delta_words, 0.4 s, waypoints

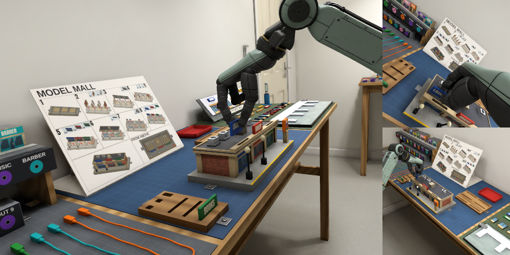R 96 134 657, -5 100 2, -84 -5 54, 1, tips 20 46 148, 31 66 150, 8 66 150, -13 51 67. Base. Camera 281, -2 21 98, 99 10 0

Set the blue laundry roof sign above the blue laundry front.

R right 17 down 7 away 21 tipaway 1 close 1t501511496i498495498m499496498r500499501 B500500500
